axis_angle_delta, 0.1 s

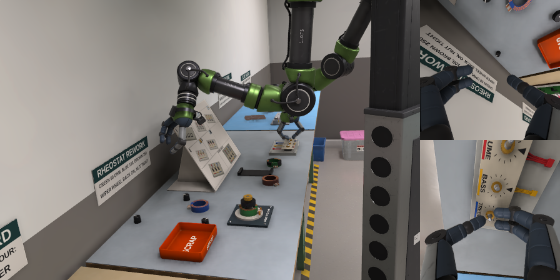R 526 -215 35, 1 0 -100, 61 79 1, 12, tips 0 -15 129, 12 14 131, -12 14 131. L 345 557 229, 31 39 -87, -94 24 -23, 56, tips 0 37 134, 12 -36 136, -12 -36 136. Base. Camera -673 1132 572, 78 -56 -28, -61 -79 -9

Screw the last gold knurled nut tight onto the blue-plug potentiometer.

right position: 0.0 0.0 -0.1; rotation: -0.01 0.00 1.00 37.0; gripper: 1.2; thumb: 0.0 0.0 0.0; index: 0.0 0.0 0.0; middle: 0.0 0.0 0.0
left position: 0.0 0.0 0.0; rotation: 0.56 -0.82 -0.11 0.1; gripper: 5.5; thumb: 0.0 -0.1 0.0; index: 0.0 0.0 0.0; middle: 0.0 0.0 0.0
base: 0.0 0.0 0.0
